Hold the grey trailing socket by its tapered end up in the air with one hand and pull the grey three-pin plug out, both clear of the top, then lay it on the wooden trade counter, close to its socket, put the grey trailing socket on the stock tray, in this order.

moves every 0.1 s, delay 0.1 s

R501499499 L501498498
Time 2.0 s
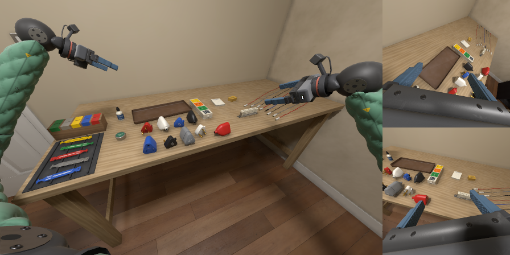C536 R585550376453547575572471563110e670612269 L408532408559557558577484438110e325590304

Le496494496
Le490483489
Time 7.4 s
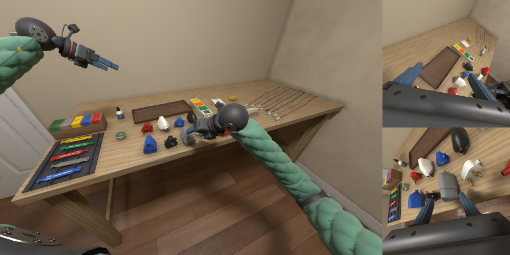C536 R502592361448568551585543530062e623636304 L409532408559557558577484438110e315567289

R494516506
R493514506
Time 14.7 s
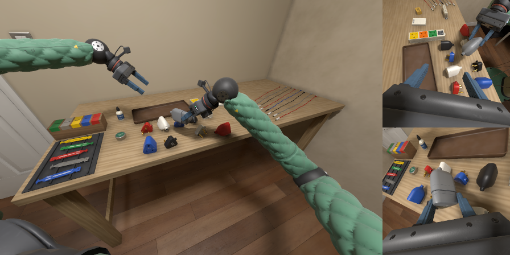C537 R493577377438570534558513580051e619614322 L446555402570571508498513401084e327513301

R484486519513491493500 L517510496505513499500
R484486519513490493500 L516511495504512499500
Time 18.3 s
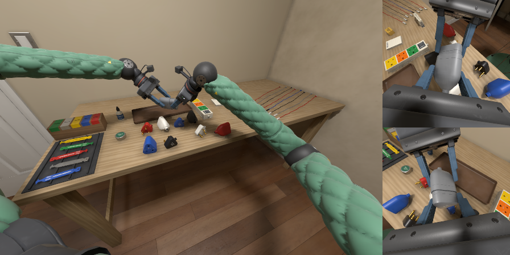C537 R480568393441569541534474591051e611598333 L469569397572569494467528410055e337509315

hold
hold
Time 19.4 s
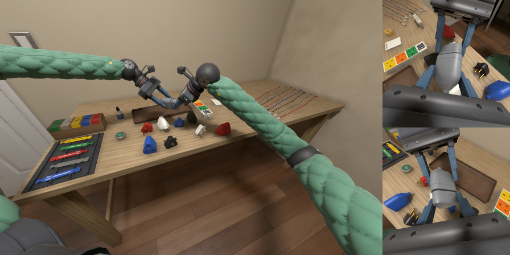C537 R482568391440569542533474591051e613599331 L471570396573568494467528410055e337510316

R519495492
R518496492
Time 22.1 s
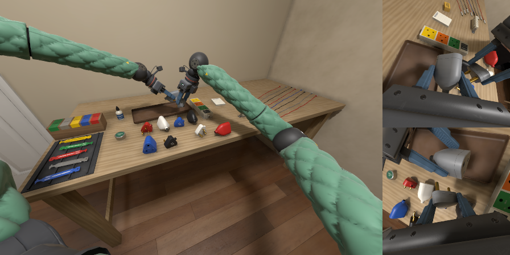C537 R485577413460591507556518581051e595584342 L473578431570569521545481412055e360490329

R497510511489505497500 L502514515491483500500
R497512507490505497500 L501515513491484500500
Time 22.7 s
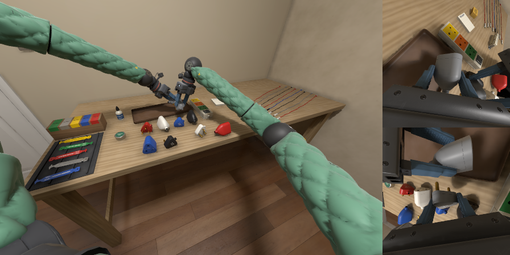C537 R483587419466593490566532568051e588581344 L473588439563572528568467434055e372484334

R500520497496502499500 L501499499500499500500
R501519498497502499500
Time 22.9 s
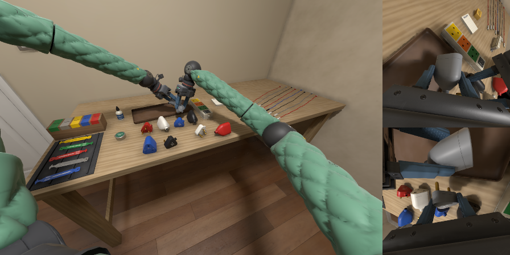C537 R483592418467593487568534565051e588583343 L473588440563572529569467436055e372484335

R501518499
R501515499499500500500
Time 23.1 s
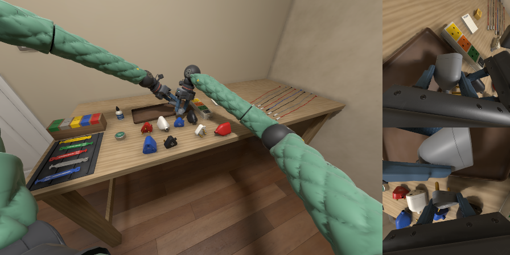C537 R483595418467593485569534564051e587584343 L473588440563572529569466436055e372484335

R501512499
R501507499
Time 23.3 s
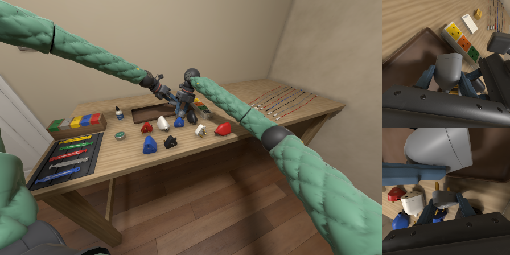C537 R483600418467593484569535564051e588587343 L473589440563572529569466436055e372484335

R500504498
hold
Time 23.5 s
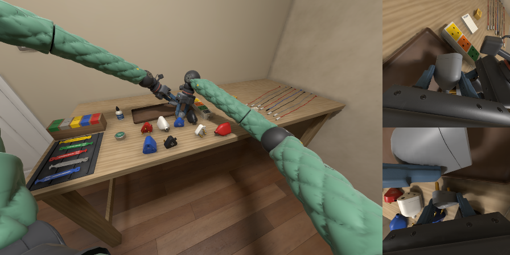C537 R483602418467593484569535564051e588587342 L473588440563572529569466436055e372484335

hold
hold
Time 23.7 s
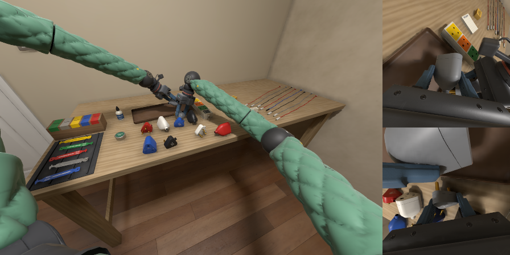C537 R483602418467593484569535564051e588587342 L473588440563572529569466436055e372484335

R501499499500500500513
hold
hold
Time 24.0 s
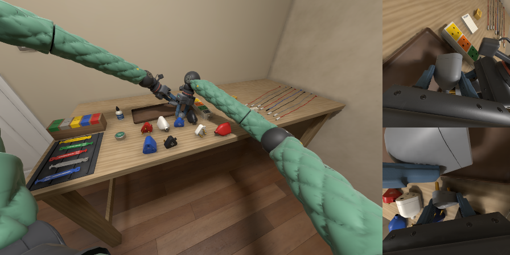C537 R483602418467593484569535564062e588587342 L473588440563572529569466436055e372484335

R500498499
R501495499
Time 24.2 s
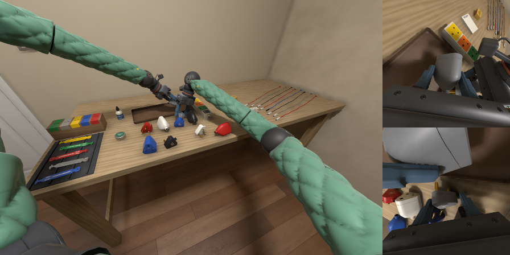C537 R483602418467593484569535564064e588587342 L473589440563572529569466436055e372484335

R502489500
R504479501 L501499499
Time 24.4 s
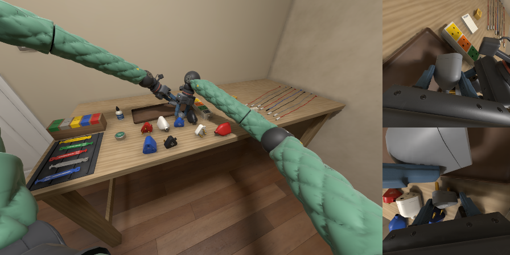C537 R483600419467593484569535564064e588586343 L473589440563572529569466436055e372484335

R507468501 L501501499
R509460502e499472506 L501507498
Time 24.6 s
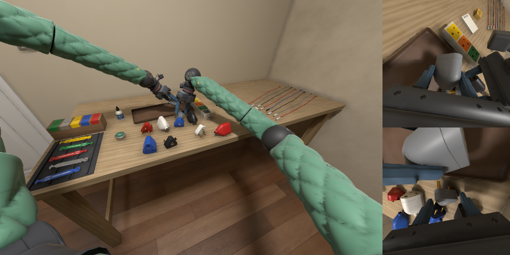C537 R484595419467593484569535564064e588583343 L473589440563572529569466436055e372485335

R510454503e502462506 L500512498
R509450503e501459505 L500516499
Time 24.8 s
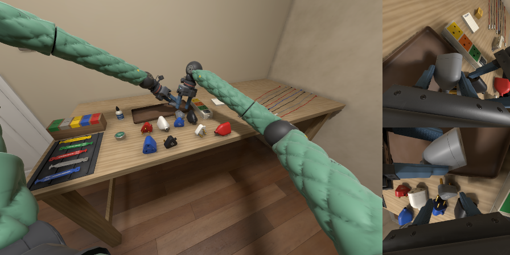C537 R486585420467593484569535564064e590575344 L473592440563572529569466436055e372486336

R509449503e501453504 L501516499
R509455503e498461503 L501514498
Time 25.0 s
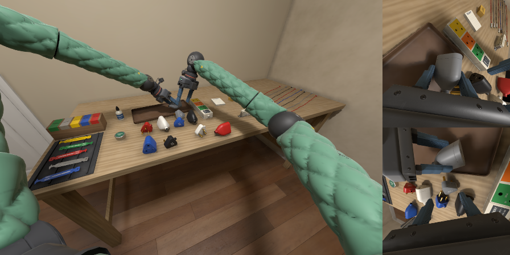C537 R488575421467593484569535564064e591565345 L473596440563572529569466436055e372488337

R508465502e495476502 L501511498
R504481500e492491502 L500508498
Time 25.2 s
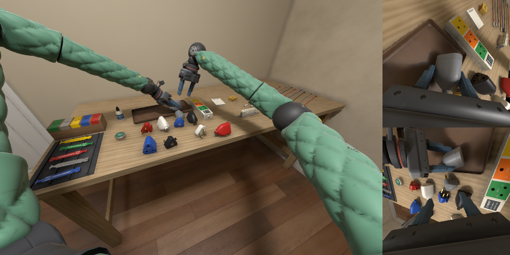C537 R490568422467593484569535564064e591559345 L473599440563572529569466436055e372490339

L500505499
R501497499
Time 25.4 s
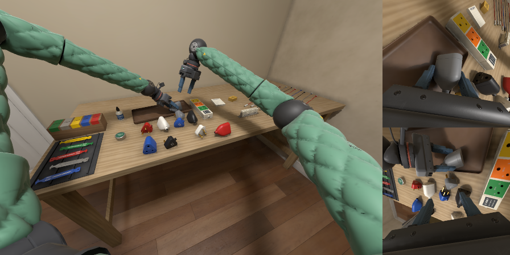C537 R490566422467593484569535564064e591559345 L473601440563572529569466436055e371491339

L501499499
hold
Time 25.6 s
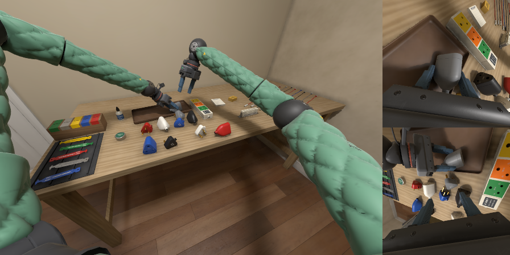C537 R490567422467593484569535564064e591559345 L473601440563572529569466436055e371492339

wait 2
L500498499500500500510
hold
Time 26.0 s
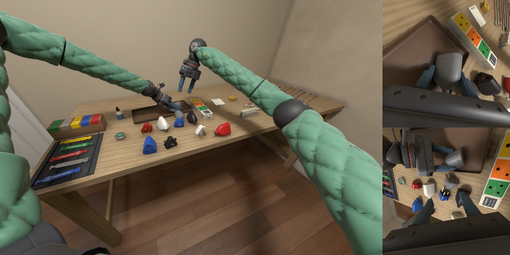C537 R490566422467593484569535564064e591559345 L473601440563572529569466436055e371492340

hold
hold
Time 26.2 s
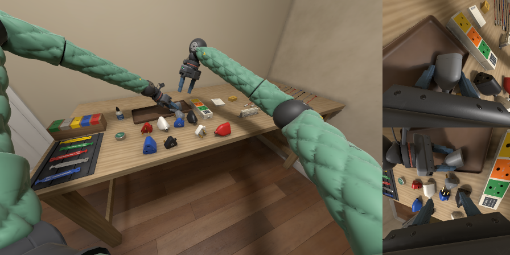C537 R490566422467593484569535564064e591559345 L473601440563572529569466436065e371492339

L499495498
L497491497
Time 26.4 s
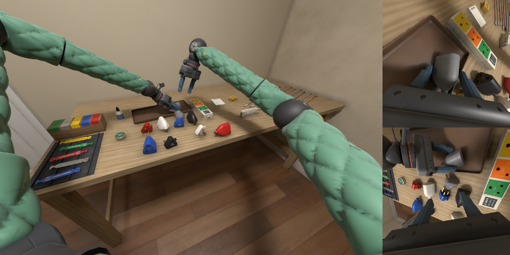C537 R490566422467593484569535564064e591559345 L473601440563572529569466436065e371491339

L493482495
L489472493
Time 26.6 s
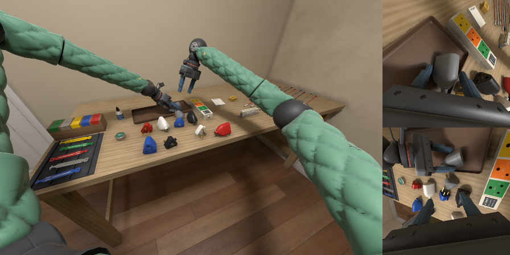C537 R490567422467593484569535564064e591559345 L472599439563572529569466436065e370490337

L486464491
L485459491
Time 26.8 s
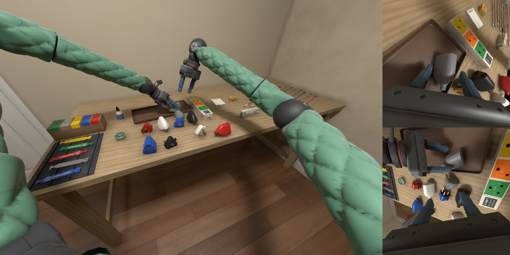C537 R490567422467593484569535564064e591559345 L470595438563572529569466436065e369488335

L484456491
L483455491
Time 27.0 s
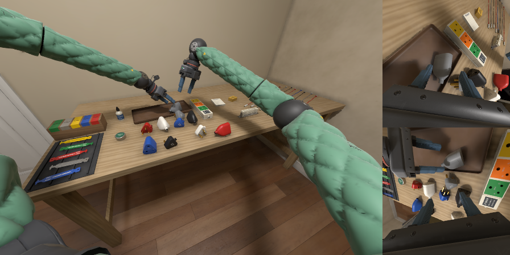C537 R490566422467593484569535564064e591559345 L467587437563572530569466436065e366484330

L485460491
L490471493
